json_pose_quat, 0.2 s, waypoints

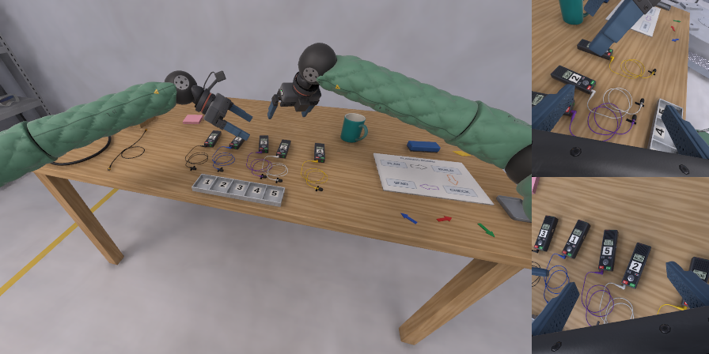R 844 -7 174, 49 29 -82, 39 -92 -9, 110. L 776 118 158, 5 -84 -54, -100 -6 0, 110. Camera 149 8 479, 77 6 -64, 8 -100 0
{"right": {"position": [0.844, -0.007, 0.174], "rotation": [0.100, -0.938, -0.175, -0.282], "gripper": 0.110}, "left": {"position": [0.776, 0.118, 0.158], "rotation": [0.329, 0.640, -0.602, 0.347], "gripper": 0.110}}

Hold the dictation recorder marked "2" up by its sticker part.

{"right": {"position": [0.841, 0.018, 0.146], "rotation": [0.066, -0.948, -0.114, -0.291]}, "left": {"position": [0.776, 0.118, 0.159], "rotation": [0.328, 0.640, -0.602, 0.347]}}
